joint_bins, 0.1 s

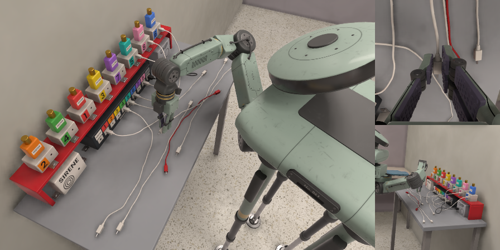R joints 41 109 -62 126 124 -90 -10, 503 196 76, -4 15 -99, -98 -22 0, 13. Torso joints 602. Base. Camera -11 538 894, 45 -40 -80, -67 -74 0

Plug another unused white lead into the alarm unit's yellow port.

126 129 127 125 125 127 141 0 127 128 128 128
